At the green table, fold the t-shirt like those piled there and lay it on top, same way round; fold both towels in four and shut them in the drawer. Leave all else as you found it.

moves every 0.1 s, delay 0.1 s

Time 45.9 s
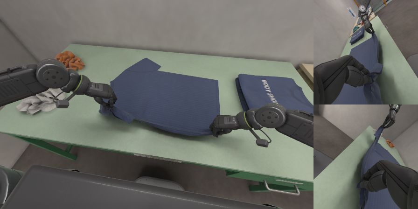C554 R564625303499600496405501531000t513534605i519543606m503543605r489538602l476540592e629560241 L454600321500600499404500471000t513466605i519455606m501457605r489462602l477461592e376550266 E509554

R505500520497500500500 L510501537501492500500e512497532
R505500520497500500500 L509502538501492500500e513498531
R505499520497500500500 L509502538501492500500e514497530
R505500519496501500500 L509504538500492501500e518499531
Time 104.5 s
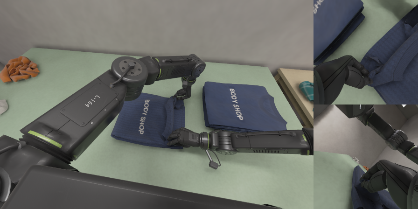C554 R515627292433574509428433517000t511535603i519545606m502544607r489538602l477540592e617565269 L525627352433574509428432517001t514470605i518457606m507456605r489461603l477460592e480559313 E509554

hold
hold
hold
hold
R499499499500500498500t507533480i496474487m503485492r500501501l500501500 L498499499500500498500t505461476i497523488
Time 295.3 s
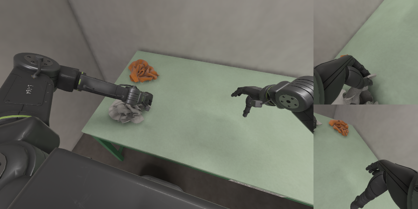C554 R584602324500600500494500600080t513489603i518589604m503590605r490590602l477585587e623575237 L489644353500600500448500415002t512472606i518457606m504458606r489460604l477460592e415559318 E517554

L508475497
L509474497
L509474497
L507480498
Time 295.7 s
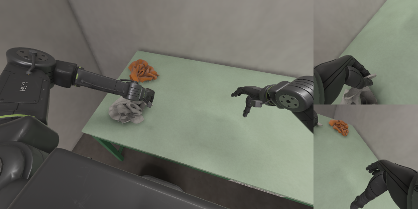C554 R584602324500600500494500600080t513489603i518589604m503590605r490590602l477585587e623575237 L491637352500600500448500415002t512472606i518457606m504458606r489460604l477460592e415555318 E517554

hold
hold
hold
hold
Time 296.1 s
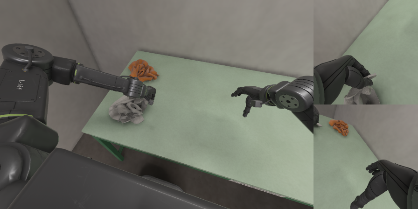C554 R584602324500600500494500600080t513489603i518589604m503590605r490590602l477585587e623575237 L493633352500600500448500415002t512472606i518457606m504458606r489460604l477460592e415553318 E517554

hold
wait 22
L502487498e501491501
L504475498501501499500e498485500
L506464497502502499500e496479498
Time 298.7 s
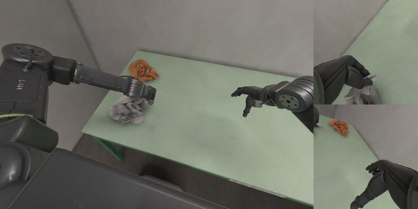C554 R584602324500600500494500600080t513489603i518589604m503590605r490590602l477585587e623575237 L493632352500600500448500415002t512472606i518457606m504458606r489460604l477460592e415552318 E517554

L506461496502503499500e495480497
L507459496502503499500e496481497
L507459496502503498500e495480496
L507459496502503498500e496480496
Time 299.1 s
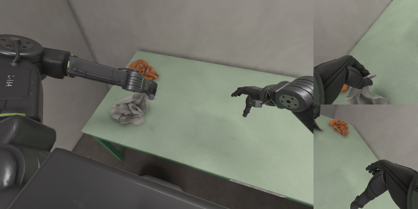C554 R584602324500600500494500600080t513489603i518589604m503590605r490590602l477585587e623575237 L495621352501600502446503416002t512472606i518457606m504458606r489460604l477460592e413546317 E517554

L507459495502503499500e496480496
L507459495502502499500e497479496
L507459495502503499500
L507459495503503498500
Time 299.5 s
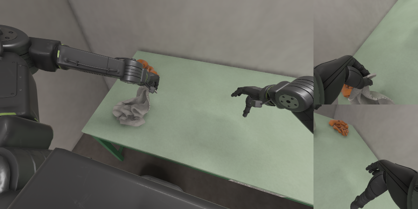C554 R584602324500600500494500600080t513489603i518589604m503590605r490590602l477585587e623575237 L497608350503600504443505418002t512472606i518457606m504458606r489460604l477460592e412540316 E517554

L508459495
L508460495503502498500
L508460495503503497500
L508460494504503497500e497482494
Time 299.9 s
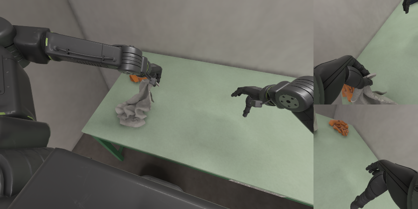C554 R584602324500600500494500600080t513489603i518589604m503590605r490590602l477585587e623575237 L500596349505600507441509419002t512472606i518457606m504457606r489460604l477460592e411535314 E517554

L508459494504503497500
L508459493504503497500
L508459493504503497500t506457475
L508460493504503496500
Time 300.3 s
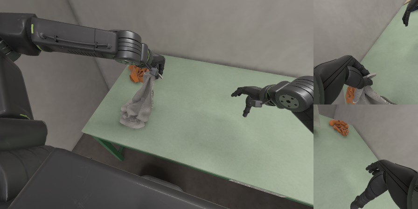C554 R584602324500600500494500600080t513489603i518589604m503590605r490590602l477585587e623575237 L502583348508599511439514422002t512472606i518457606m504457606r489460604l477460592e411529313 E517554

L508460493504503496500
L508460492504502496500
L509460492504502497500e502484495
L509459492505503497500e503484495
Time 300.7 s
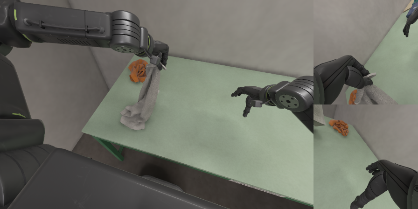C554 R584602324500600500494500600080t513489603i518589604m503590605r490590602l477585587e623575237 L505571346513598515438520424002t513472606i518457606m504457606r489460604l477460592e410525311 E517554

L509462492504503497500e503484495
L506472493
hold
L501493498
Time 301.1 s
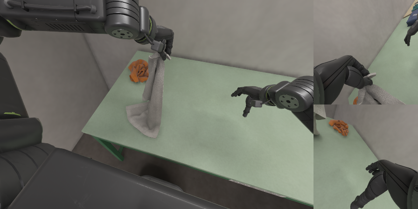C554 R584602324500600500494500600080t513489603i518589604m503590605r490590602l477585587e623575237 L508559344516597519436525427002t513472606i518457606m504457606r489460604l477460592e411521309 E517554

L500497499
hold
L499499499501500500500
hold
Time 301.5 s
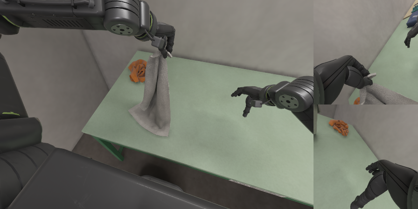C554 R584602324500600500494500600080t513489603i518589604m503590605r490590602l477585587e623575237 L509558344517597519436525427002t513472606i518457606m504457606r489460604l477460592e411520309 E517554

hold
hold
hold
hold
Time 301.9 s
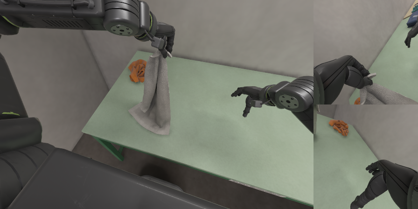C554 R584602324500600500494500600080t513489603i518589604m503590605r490590602l477585587e623575237 L509557344517597520436526427002t513472606i518457606m504457606r489460604l477460592e411520309 E517554

hold
R499497499 L500497499
R499492499e500493501 L500492499e501493500
R499484499e500486501 L500484499e501485500
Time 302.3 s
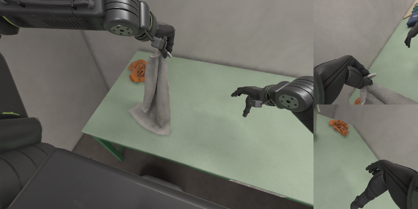C554 R584602324500600500494500600080t513489603i518589604m503590605r490590602l477585587e623575237 L509557344517597520436526427002t513472606i518457606m504457606r489460604l477460592e411520309 E517554

R500476499e500479501 L499476498e500478500
R500469499e500474502 L499469498e500473500
R500467499e500472502 L499467498e500471500
R499468499e500472502 L499468499e500471500
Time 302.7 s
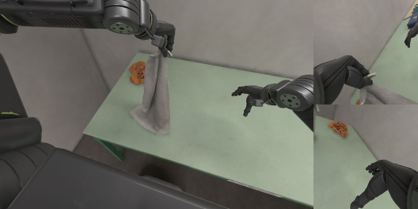C554 R584601324500600500494500600080t513489603i518589604m503590605r490590602l477585587e623575238 L509556344517597520436526427002t513472606i518457606m504457606r489460604l477460592e411519309 E517554

R499472499e499473501 L499471499e501472501
R499471499e499472501 L499471499e500472501
R499471499e500471501 L499470499e500471501
R500470499e500471501 L500470499e501471501
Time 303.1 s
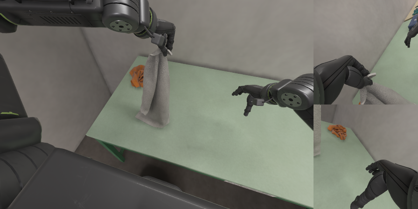C554 R584600324500600500494500600080t513489603i518589604m503590605r490590602l477585587e623575238 L509556344517597520436526427002t513472606i518457606m504457606r489460604l477460592e411519309 E517554

R500471498e500472501 L500471499e501471500
R500472499e500473501 L500472499e501473500
R499474499e499475501 L499474499e500475501
R499473499e499474501 L499473499e500474501
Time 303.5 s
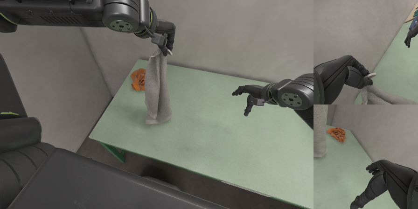C554 R585600324500600500494500600080t513489603i518589604m503590605r490590602l477585587e623575238 L509556344517597520436526427002t513472606i518457606m504457606r489460604l477460592e411519308 E517554

R499472499e499473501 L499472499e500472501
R499472499e499472501 L499472498e500471501
R499476499e499472500 L499475498e500472501
R500482498e499479500 L499482498e500479501
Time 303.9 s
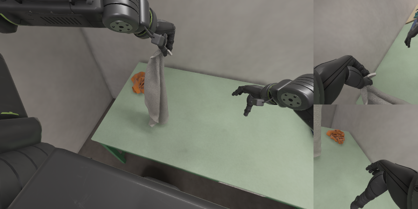C554 R584601324500600500494500600080t513489603i518589604m503590605r490590602l477585587e623575238 L509556344517597520436526427002t513472606i518457606m504457606r489460604l477460592e411519308 E517554

R500490498
hold
L500498499
hold
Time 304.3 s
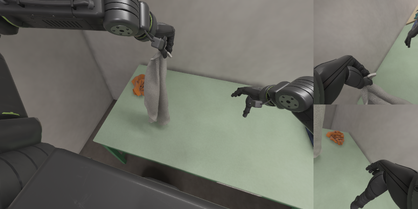C554 R585602324500600500494500600080t513489603i518589604m503590605r490590602l477585587e623575237 L509558344517597520436526427002t513472606i518457606m504457606r489460604l477460592e411520309 E517554

hold
hold
hold
R499499499
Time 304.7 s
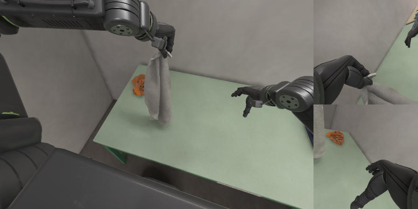C554 R584602324500600500494500600080t513489603i518589604m503590605r490590602l477585587e623575237 L509557344517597520436526427002t513472606i518457606m504457606r489460604l477460592e411520309 E517554

hold
hold
hold
hold
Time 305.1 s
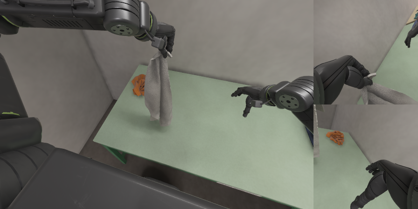C554 R584602324500600500494500600080t513489603i518589604m503590605r490590602l477585587e623575237 L509557344517597520436526427002t513472606i518457606m504457606r489460604l477460592e411520309 E517554

hold
hold
hold
hold
